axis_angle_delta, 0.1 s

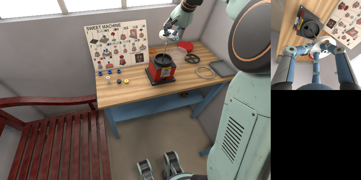R 573 -151 318, 37 -1 -93, 93 -2 37, 23, tips 0 -19 145, 17 12 147, -16 11 146. Base. Camera 63 189 619, 59 -17 -79, -28 -96 0

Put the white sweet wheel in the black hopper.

position: 0.0 0.0 -0.5; rotation: -0.56 -0.68 0.47 0.5; gripper: 0.9; thumb: 0.0 1.2 -0.6; index: -1.7 -1.2 -1.0; middle: 1.6 -1.1 -1.0
base: 0.0 0.0 0.0
